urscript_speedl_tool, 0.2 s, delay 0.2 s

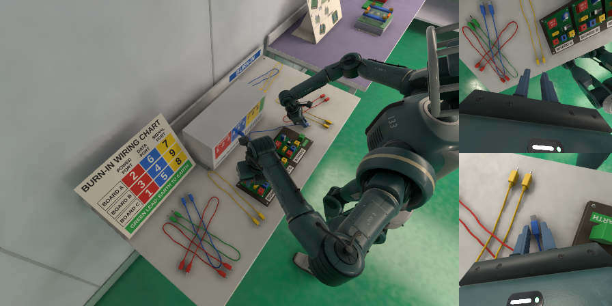R 398 1036 903, 61 79 -5, -8 0 -100, 22. L 82 765 413, -3 100 8, 97 1 24, 22. Base. Camera 1055, 1 82 57, 100 -1 0

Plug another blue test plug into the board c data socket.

speedl(in_tool([-0.001, -0.001, 0.001, 0.00, 0.02, 0.00]), a=5) # right
rq_move(255) # right
speedl(in_tool([0.000, 0.000, 0.000, 0.00, 0.00, 0.00]), a=5) # left
rq_move(203) # left
set_base([0.000, 0.000, 0.00])
